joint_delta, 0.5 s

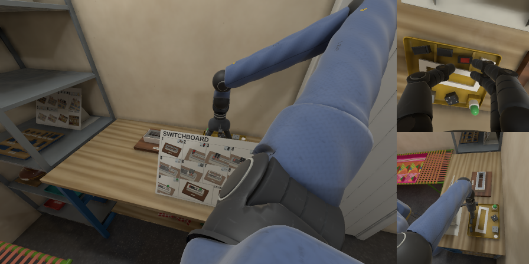R joints 25 120 -47 129 -59 9 87, 356 -681 92, 0 0 -100, 90 44 0, 34, tips 0 -28 176, 15 28 178, -15 28 178. Torso joints 636. Head -58 36. Camera 99 -84 648, 43 -68 -59, -84 -54 0

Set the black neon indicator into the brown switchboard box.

R499490497501505491508495t500501501i500497500m500497500 E501500
